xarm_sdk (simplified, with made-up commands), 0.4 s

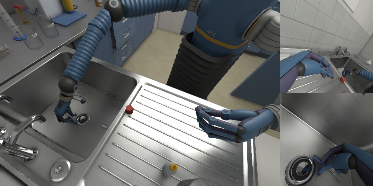R 1008 -132 25, -9 -2 -100, 96 28 -9, 20, tips 14 25 144, 23 58 141, 6 61 141, -9 32 66. L 623 321 437, 31 -85 -42, -94 -34 -1, 0, tips 15 -36 144, 23 -46 142, 6 -45 142, -10 -51 137. Camera 881 359 748, -36 -47 -80, -83 55 5
right.set_servo_cartesian([1007.7, -131.6, 24.9, -174.8, -0.1, 106.4])
right.set_gripper_position(147)
right.move_thumb(14.3, 24.5, 144.3)
right.move_index(22.9, 58.5, 140.6)
right.move_middle(6.0, 60.8, 141.0)
right.move_ring(-8.8, 32.3, 66.4)
left.set_servo_cartesian([623.1, 321.0, 436.6, -179.3, -65.4, -70.6])
left.set_gripper_position(0)
left.move_thumb(14.8, -36.2, 143.6)
left.move_index(22.9, -46.4, 142.3)
left.move_middle(5.6, -44.8, 142.0)
left.move_ring(-10.1, -50.7, 136.9)

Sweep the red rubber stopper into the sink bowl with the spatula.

right.set_servo_cartesian([1006.0, -131.7, 19.9, -174.6, -0.1, 106.4])
right.set_gripper_position(198)
right.move_thumb(15.1, 23.7, 144.3)
right.move_index(24.6, 66.6, 144.4)
right.move_middle(6.5, 64.5, 143.5)
right.move_ring(-8.8, 31.3, 70.4)
left.set_servo_cartesian([623.7, 320.9, 436.5, -179.3, -65.3, -70.6])
left.move_thumb(14.8, -39.7, 143.3)
left.move_index(22.4, -44.4, 141.4)
left.move_middle(5.6, -44.2, 141.5)
left.move_ring(-10.1, -50.8, 136.9)
